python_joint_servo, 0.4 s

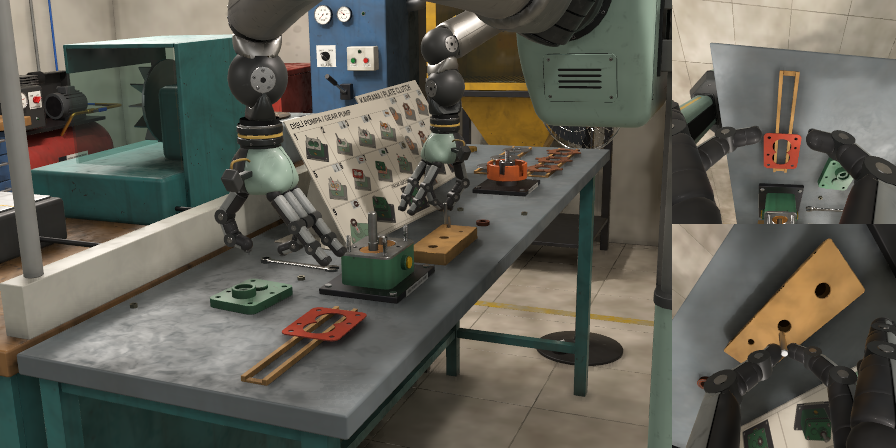R joints 95 62 -118 125 -69 -11 101, 391 -301 96, 1 0 -100, 65 76 1, 2, tips 0 -11 144, 23 88 141, 0 9 146, -23 84 143. L joints 123 71 -133 123 -75 2 -41, 409 379 180, 1 1 -100, 100 0 1, 40, tips 0 30 129, 23 -100 131, 0 -28 130, -23 -100 131. Torso joints 841. Base. Camera -183 1358 511, 43 -87 -25, -90 -43 -4
right.servo_j([1.665, 1.084, -2.053, 2.181, -1.208, -0.199, 1.758])
right.gripper.move(0.002)
right.move_thumb(0.000, -0.011, 0.144)
right.move_index(0.023, 0.088, 0.141)
right.move_middle(0.000, 0.009, 0.146)
right.move_ring(-0.023, 0.084, 0.143)
left.servo_j([2.153, 1.234, -2.324, 2.146, -1.302, 0.031, -0.719])
left.gripper.move(0.040)
left.move_thumb(0.000, 0.030, 0.129)
left.move_index(0.023, -0.100, 0.131)
left.move_middle(0.000, -0.028, 0.130)
left.move_ring(-0.023, -0.100, 0.131)
torso.move(0.841)
base.move(0.000, 0.000, 0.000)

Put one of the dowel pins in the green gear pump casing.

right.servo_j([1.701, 0.800, -1.972, 2.162, -1.253, -0.106, 2.035])
right.gripper.move(0.000)
right.move_thumb(0.000, -0.002, 0.141)
right.move_middle(0.000, -0.005, 0.140)
right.move_ring(-0.023, 0.078, 0.145)
left.servo_j([2.163, 1.239, -2.320, 2.152, -1.313, 0.037, -0.718])
left.move_index(0.023, -0.103, 0.128)
left.move_middle(0.000, -0.028, 0.131)
left.move_ring(-0.023, -0.103, 0.128)
torso.move(0.837)
